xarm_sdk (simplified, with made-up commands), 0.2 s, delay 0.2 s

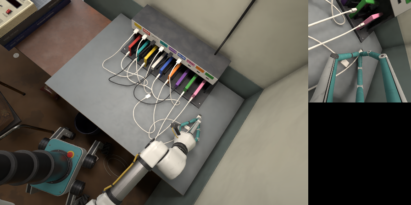R 442 -648 18, 78 -27 -56, -1 -91 41, 1, tips 0 -7 199, 5 3 198, -6 5 199. Base. Camera 180 -464 841, 32 3 -95, 33 -94 8
arm.set_servo_cartesian([442.2, -648.1, 17.5, 143.7, -45.6, 26.8])
arm.set_gripper_position(5)
arm.move_thumb(0.0, -7.2, 199.3)
arm.move_index(5.1, 2.8, 198.4)
arm.move_middle(-6.0, 5.0, 199.5)
base.move(0.0, 0.0, 0.0)

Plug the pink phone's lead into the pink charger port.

arm.set_servo_cartesian([442.5, -648.3, 31.5, 143.7, -45.6, 26.8])
arm.set_gripper_position(0)
arm.move_thumb(0.0, -3.2, 198.3)
arm.move_index(3.6, 1.6, 197.9)
arm.move_middle(-1.0, 1.0, 197.5)
base.move(0.1, 0.1, 0.0)
